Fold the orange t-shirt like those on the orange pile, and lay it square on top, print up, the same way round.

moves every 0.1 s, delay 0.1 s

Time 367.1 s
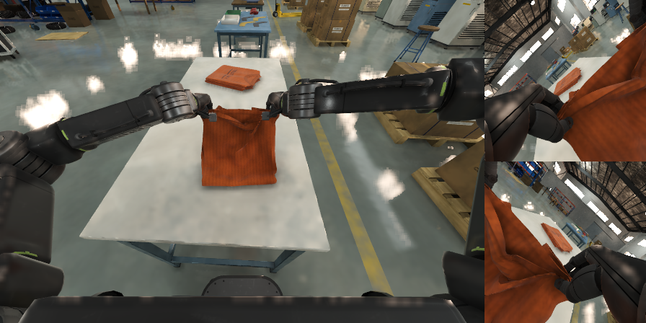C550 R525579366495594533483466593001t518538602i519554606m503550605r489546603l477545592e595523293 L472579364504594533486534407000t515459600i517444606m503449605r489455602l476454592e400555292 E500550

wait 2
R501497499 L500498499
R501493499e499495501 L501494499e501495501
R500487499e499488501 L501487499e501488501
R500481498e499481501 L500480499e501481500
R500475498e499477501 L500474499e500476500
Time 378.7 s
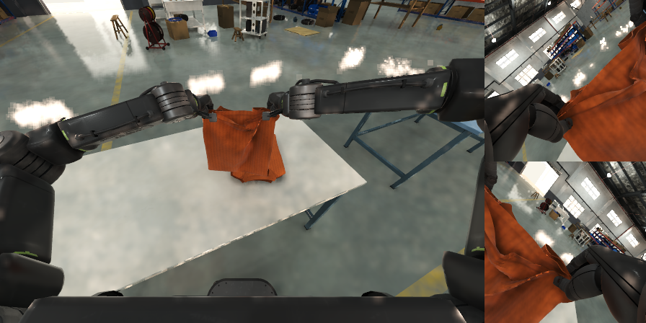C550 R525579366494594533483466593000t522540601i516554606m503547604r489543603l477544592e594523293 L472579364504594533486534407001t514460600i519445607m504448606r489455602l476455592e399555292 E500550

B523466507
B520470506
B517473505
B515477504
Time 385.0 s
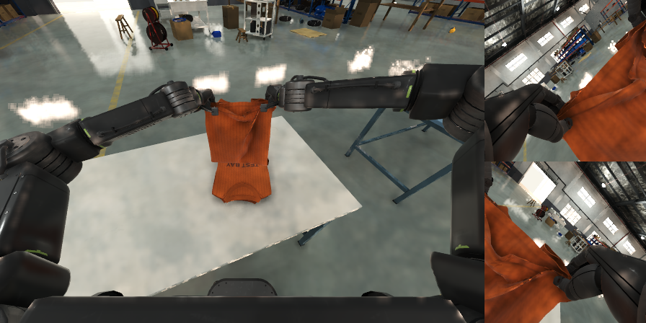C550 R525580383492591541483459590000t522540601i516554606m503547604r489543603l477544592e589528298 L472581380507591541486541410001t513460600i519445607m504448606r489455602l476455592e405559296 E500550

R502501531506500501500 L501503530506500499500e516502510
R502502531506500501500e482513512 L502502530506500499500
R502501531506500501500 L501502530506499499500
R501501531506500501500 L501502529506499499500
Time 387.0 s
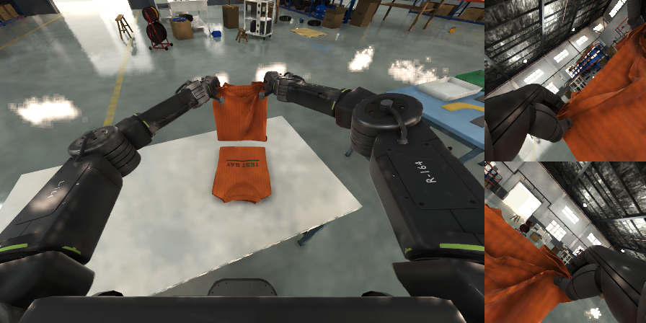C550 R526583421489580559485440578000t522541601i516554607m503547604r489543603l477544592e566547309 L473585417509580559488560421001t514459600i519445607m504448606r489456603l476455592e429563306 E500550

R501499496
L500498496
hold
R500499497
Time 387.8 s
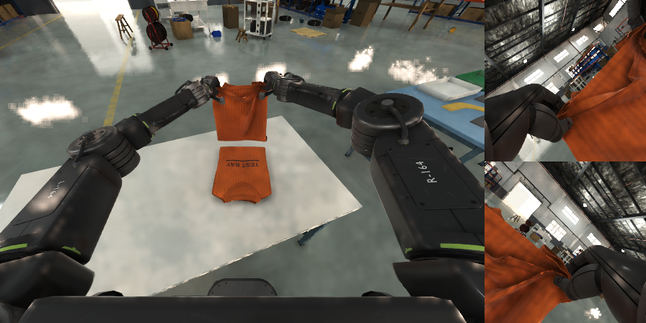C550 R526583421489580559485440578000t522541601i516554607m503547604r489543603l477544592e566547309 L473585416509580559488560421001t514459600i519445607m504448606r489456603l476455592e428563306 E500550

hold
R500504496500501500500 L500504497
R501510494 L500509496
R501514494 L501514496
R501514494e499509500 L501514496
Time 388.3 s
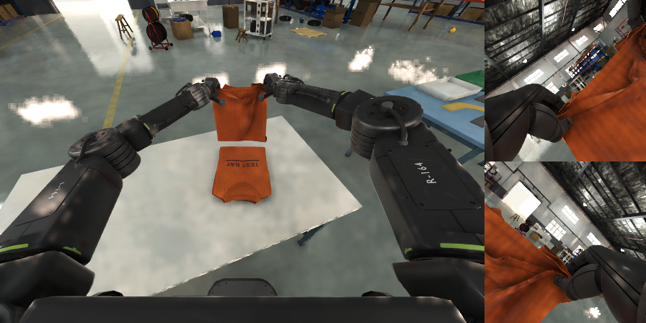C550 R526585420489580559486440579000t522541601i516554607m503547604r489543603l477544592e567548309 L473587416509580559488560421001t514459600i519445607m504448606r489456603l476455592e428564306 E500550

R501514493 L501515495
R501514492 L500513494
R500513490 L500512492
R500512489501500500500 L500512491501500500500
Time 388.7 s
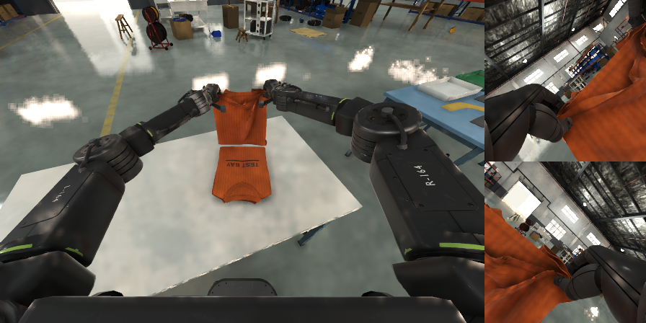C550 R526590418489580559486440579000t522541601i516554607m503547604r489543603l477544592e569551309 L474593415509580559488560421001t514459600i519445607m504448606r489456603l476455592e428568305 E500550

R500511488 L500511490e497508497
R501511487501500500500 L500512489501500500500e496508496
R501511485 L500511488501500500500
R501511484501500500500 L500512487
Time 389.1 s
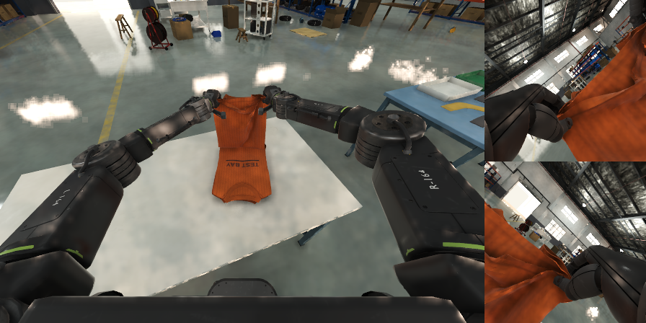C550 R526594415489579560486439578000t522541601i516554607m503547604r489543603l477544592e572555308 L474597412509579560488561422001t514459600i519445607m504448606r489456603l476455592e426571303 E500550

R500513483 L500513485501500500500
R500514482501500500500 L500513484
R500515481501500501500 L500515482502500499500
R500516480 L500516481
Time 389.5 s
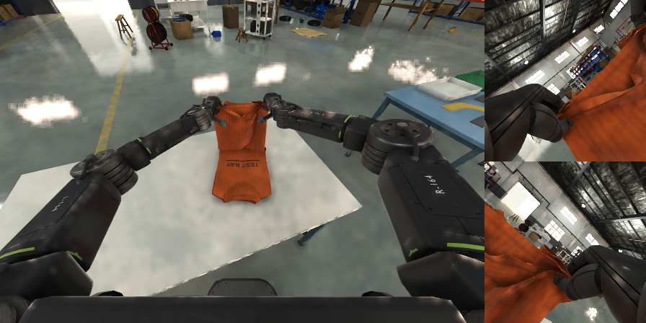C550 R526599409489579561486438577000t522541601i516554607m503547604r489543603l477544592e577558306 L474602407509579561488562422001t514459600i519445607m504448606r489456603l476455592e423576301 E500550

R500517479501500501500e510512495 L500517481
R500517479502500500500 L500516481501500500500
R500517479 L500516481
R500517480 L500516480501500500500
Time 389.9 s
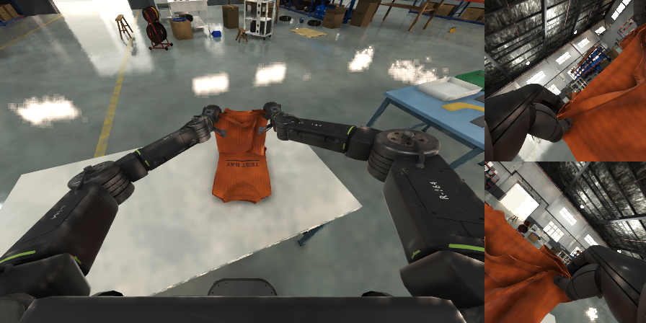C550 R526605403489578562486437576000t522541601i516554607m503547604r489543603l477544592e582562304 L474608401509578562489563423001t514459600i519445607m504448606r489456603l476455592e420581297 E500550

R500517480 L500516481e494512490
R500517480501500501500 L500517481501500500500e495512490
R500517479 L500517481501500500500e495512490
R501517479 L500517480e496513489
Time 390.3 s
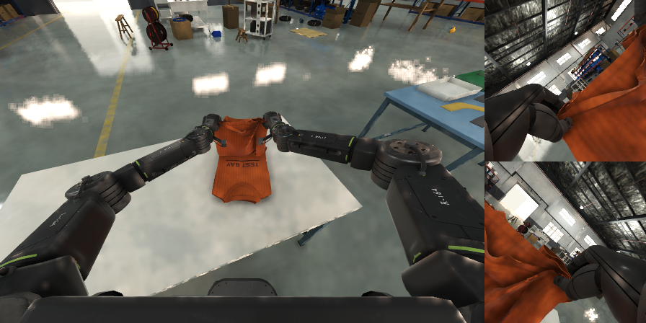C550 R526612396489577563486436576000t522541601i516554607m503547604r489543603l477544592e586567302 L474614395509577563489564424001t514459600i519445607m504448606r489456603l476455592e417586293 E500550

R500517479501500500500 L500516481501500500500e496513489
R500517480 L500516481502500500500e496513489
R500517480501500500500 L500517481
R500517480501500500500 L500517481
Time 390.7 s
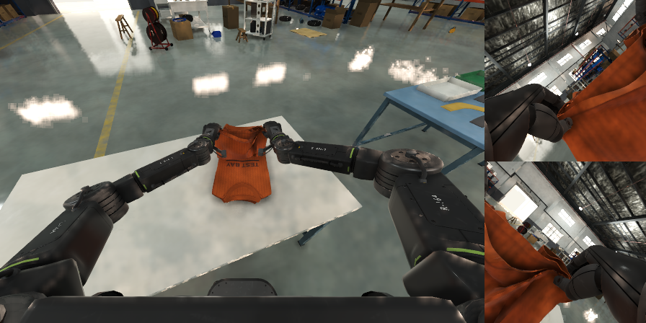C550 R526618389489576564486435575000t522541601i516554607m503547604r489543603l477544592e589571299 L474620389509576564489565425000t514459600i519445607m504448607r489456603l476455592e415591289 E500550

R500516479 L500517481501500499500
R501517479501500500500e504510494 L500517481
R500517479e503510494 L500517481501500500500
R500518480501500501500e502511494 L500516481501500500500
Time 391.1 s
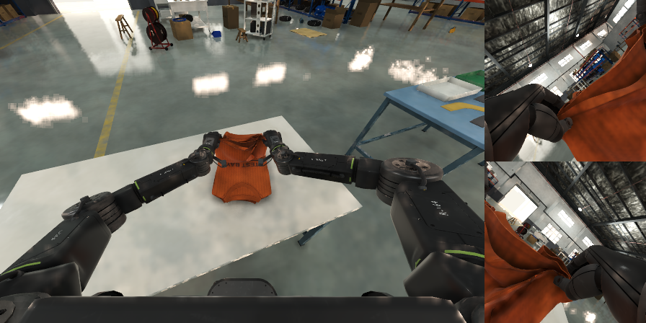C550 R526624382489576565486434574000t522541601i516554607m503547604r489543603l477544592e591575297 L474626382510575565489566425000t514459600i519445607m504448607r489456603l476455592e413596285 E500550

R500517480501500501500 L500516481
R500516481501500500500 L500515482501500500500
R500510486 L500511487501500500500
L500505493
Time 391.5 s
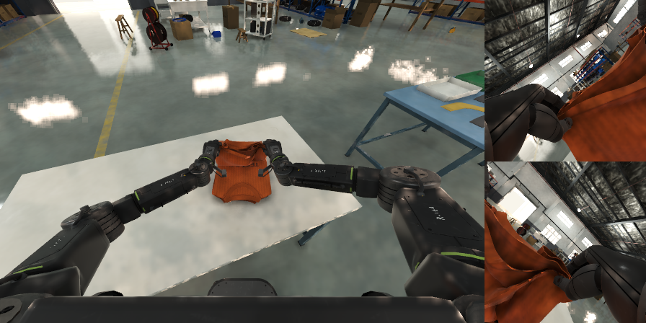C550 R526630376488575565487434574000t522541601i516554607m503547604r489543603l477544592e592579294 L474632376510575566489567426000t514459600i519445607m504448607r489456603l476455592e412600280 E500550

R500501497
hold
hold
R500499499
hold
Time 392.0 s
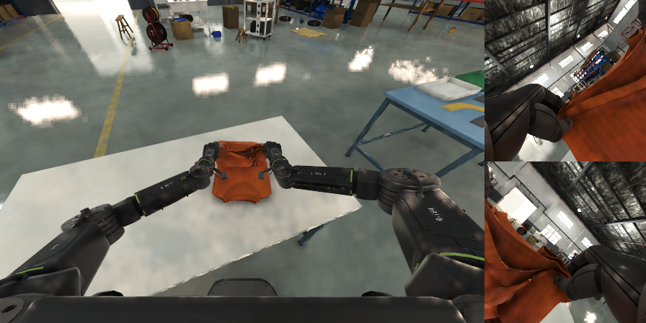C550 R527631375488575565487434574000t522541601i516554607m503547604r489543603l477544592e593580294 L474633375510574566489567426000t514459600i519445607m504448607r489456603l476455592e412601279 E500550

R500499500
hold
hold
R500499500
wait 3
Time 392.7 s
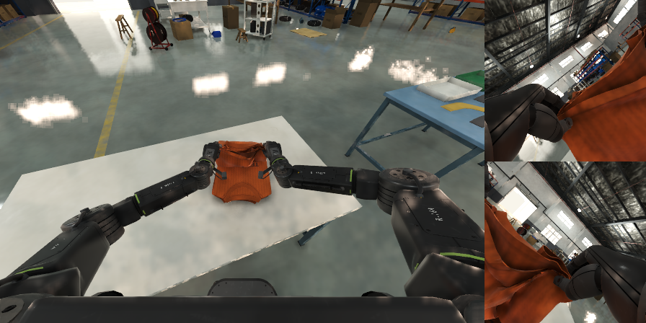C550 R526631376488575565487434574000t522541601i516554607m503547604r489543603l477544592e592580294 L474633375510574566489567426000t514459600i519445607m504448607r489456603l476455592e412601279 E500550

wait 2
R500499498501500500500
R500503492 L500503494501500500500
R500508486 L500508488
R500512482502500501500 L499511483
R500512481 L499511482502500499500
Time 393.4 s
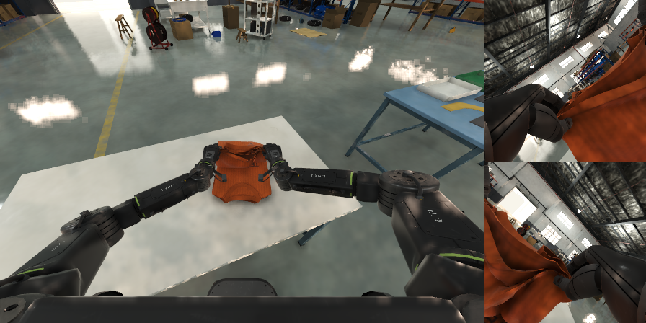C550 R527633373488574566487433573000t522541601i516554607m503547604r489543603l477544592e593581293 L474635373510574566489567427000t514459600i519445607m504448607r489456603l476455592e412602278 E500550

R500513481502500501500e501508495 L500512482
R500513482502500500500 L500512483502500500500
R500514482 L500512483
R500513482501500500500 L500512482502500500500e499505491
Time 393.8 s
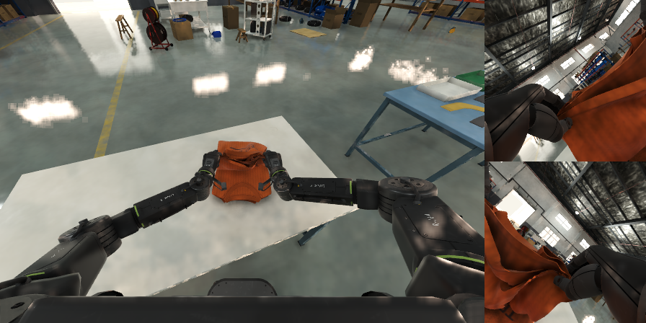C550 R527638367488572568487431571000t522541601i516554607m503547604r489543603l477544592e594584291 L474639368510573568489569428000t514459600i519445607m504448607r489456603l476455592e411605273 E500550

R500513481502500500500 L501512482
R500513481 L500512482502500499500
R500513482502500501500 L500512483
R500512483 L500512484
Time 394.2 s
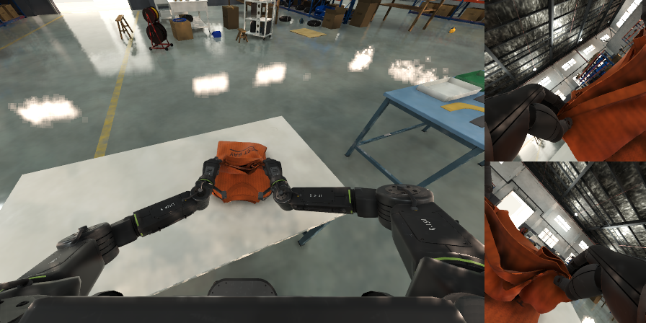C550 R527643361488571569487430570000t522541601i516554607m503547604r489543603l477544592e594588288 L474644362510571569489570430000t514459600i519444607m504447607r489456603l476455592e410607270 E500550

R500512484 L500511485501500500500
R500511486501500500500 L500511486502500500500
R500511487502500500500 L500510488
R500511488 L500510489
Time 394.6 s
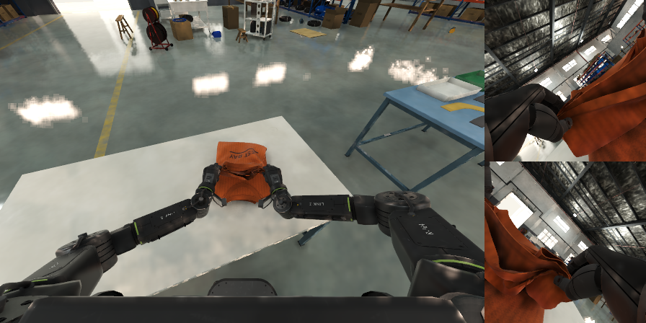C550 R527647356487570570487429569000t522541601i516554607m503547604r489543603l477544592e594591286 L474648357511570570490571431000t514459600i519444607m504447607r489456603l476455592e410609266 E500550

R500511488 L500510490501500500500
R500511488501500500500e497505498 L500510489
R500510489 L500510489501500500500
R500511489501500500500 L500509489502500500500
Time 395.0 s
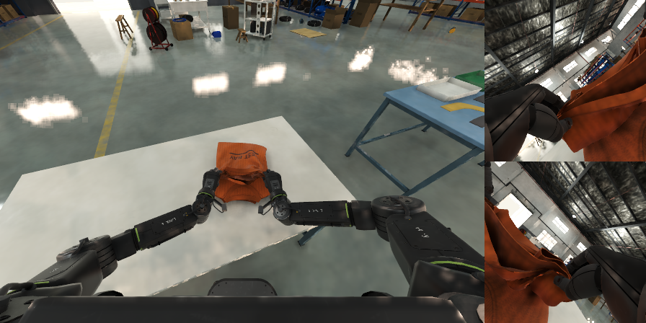C550 R527651352487569571487428568000t522541601i516555607m503547604r489543603l477544592e594594284 L474652354511570571490572431000t514459600i519444607m504447607r489456603l476455592e411611264 E500550

R500511489501500500500 L500510489
R500510489501500500500 L500509489
R500506492 L500506493501500499500
R500503495
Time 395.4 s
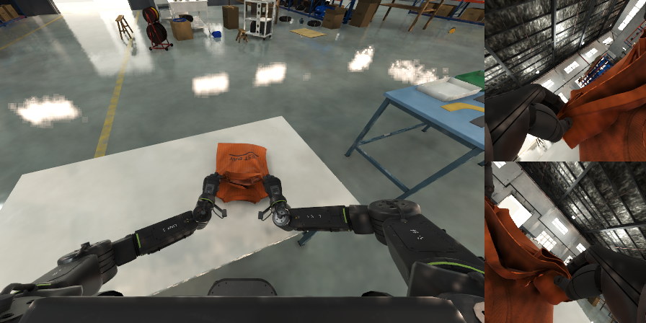C550 R527655348487568572487427567000t522541601i516555607m503547604r489543603l477544592e593596283 L474655350511568572489573432000t514459600i519444607m504447607r489456603l476455592e411612261 E500550

hold
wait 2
L500499498
hold
hold
